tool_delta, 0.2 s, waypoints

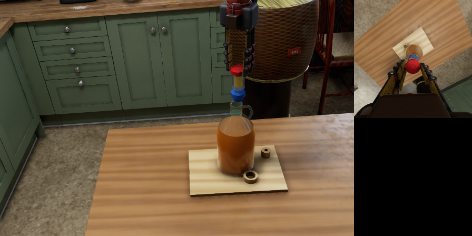R 133 532 984, 0 100 -1, -85 1 53, 43. Camera 929, -5 58 81, 100 8 0

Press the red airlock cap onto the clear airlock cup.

R500505504499500500490
